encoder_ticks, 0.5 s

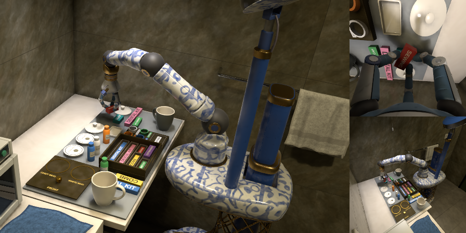R joints -9 51 -46 74 35 70 -12, 590 -167 929, -3 -2 -100, 90 -44 -1, 27, tips 0 -26 147, 14 12 144, -15 13 144. Torso joints 516. Base. Camera -69 1313 1798, 19 -85 -48, -95 -28 11
1946,2632,1523,2893,2447,2844,1908,27,0,-26,147,14,12,144,-15,13,144,516,0,0,2048

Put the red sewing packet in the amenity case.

1730,2474,1467,3202,2358,2730,1853,12,0,-16,143,13,7,143,-14,7,143,516,0,0,2048
